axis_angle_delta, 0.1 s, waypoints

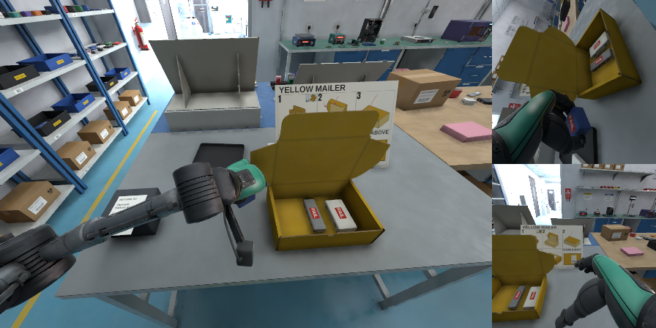R 361 -415 261, 25 56 -79, 97 -20 16, 96, tips 15 -12 123, 21 106 124, 4 106 125, -13 107 122, -28 104 102. L 424 50 119, 42 26 -87, -63 78 -6, 44, tips 15 -16 124, 21 -75 125, 4 -76 125, -13 -73 122, -28 -71 110. Base. Head 6 35. Camera 145 9 475, 73 8 -67, 10 -99 -1

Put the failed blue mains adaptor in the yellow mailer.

right position: 0.0 -0.1 0.0; thumb: 0.0 0.0 0.0; index: 0.0 0.0 0.0; middle: 0.0 0.0 0.0; ring: 0.0 0.0 0.0
left position: 0.3 -10.0 -0.5; rotation: 0.25 0.38 0.89 0.6; gripper: 3.0; thumb: 0.0 -2.7 -0.6; index: -0.1 1.4 -0.3; middle: 0.0 1.0 -0.3; ring: 0.1 0.3 -0.1; little: 0.0 0.0 0.0
base: 0.0 0.0 0.0
head: 0.1 0.0
